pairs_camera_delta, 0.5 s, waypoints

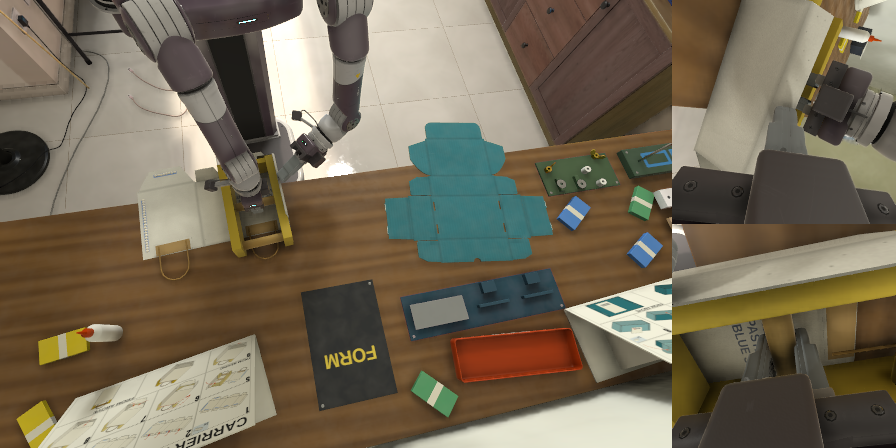R -224 -55 924, -7 32 94, 26 92 -30, 23. L -140 -131 882, -73 63 25, -32 1 -95, 0. Base. Camera 907, 8 -32 -94

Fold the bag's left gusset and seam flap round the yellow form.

R: position x=+0 y=+0 z=+0 rotation rx=-0.2 ry=+0.2 rz=-0.1 grip=-10 | L: position x=-18 y=+7 z=+8 rotation rx=-0.1 ry=-0.1 rz=+0.1 | base forward=+0 left=+0 turn_left=+0.0
